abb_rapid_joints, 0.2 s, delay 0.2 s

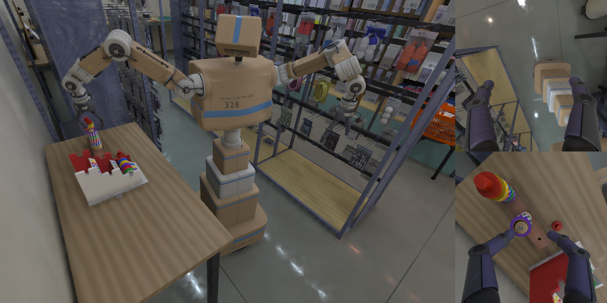R joints 9 134 -116 85 5 50 10, -132 -702 167, -13 5 -99, 41 91 -1, 55, tips 0 -36 146, 0 36 146. L joints 130 21 -126 76 -81 39 -134, 453 280 235, 0 0 -100, 0 -100 0, 126, tips 0 75 146, 0 -74 147. Torso joints 498. Base. Camera 1016 -545 772, -71 37 -60, 42 90 5
T_ROB_R: MoveAbsJ [8.7,134.1,-116.1,85.1,5.3,49.9,10.1], vmax, fine, tool0;
T_ROB_R: g_MoveTo 54.8;
T_ROB_R: Set_thumb [0.0,-35.8,146.0];
T_ROB_R: Set_index [0.0,35.5,146.4];
T_ROB_L: MoveAbsJ [129.6,21.3,-125.6,75.9,-80.9,38.9,-133.6], vmax, fine, tool0;
T_ROB_L: g_MoveTo 126.1;
T_ROB_L: Set_thumb [0.0,74.5,146.0];
T_ROB_L: Set_index [0.0,-74.0,146.6];
Set_torso [497.8];
Set_base [0.0,0.0,0.0];

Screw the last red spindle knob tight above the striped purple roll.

T_ROB_R: MoveAbsJ [7.1,140.1,-113.6,106.6,8.9,33.9,11.0], vmax, fine, tool0;
T_ROB_R: g_MoveTo 56.1;
T_ROB_R: Set_thumb [0.0,-36.0,146.1];
T_ROB_R: Set_index [0.0,36.1,146.4];
T_ROB_L: MoveAbsJ [129.7,21.1,-125.4,75.9,-81.0,38.9,-133.4], vmax, fine, tool0;
Set_base [-0.2,-0.1,0.0];
